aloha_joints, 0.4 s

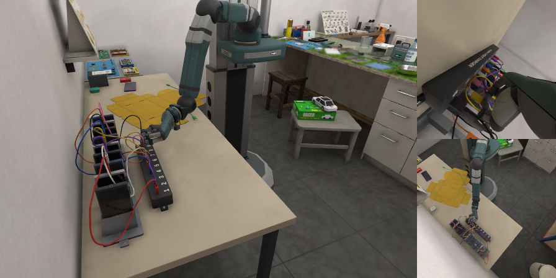R joints 56 73 86 -60 -85, 436 -619 94, -6 -98 -18, 100 -6 -3, 0, tips 17 39 108, 19 52 109, 7 45 61. Torso joints 685. Base. Camera 1243 -693 556, -79 33 -51, 38 92 0
[0.981, 1.282, 1.499, -1.051, -1.486, 0.00, 0.017, 0.039, 0.108, 0.019, 0.052, 0.109, 0.007, 0.045, 0.061, 0.685, 0.000, 0.000, 0.000]

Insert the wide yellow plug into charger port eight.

[0.979, 1.314, 1.478, -1.062, -1.486, 0.00, 0.020, 0.055, 0.097, 0.022, 0.037, 0.098, 0.007, 0.046, 0.061, 0.685, 0.000, 0.000, 0.000]
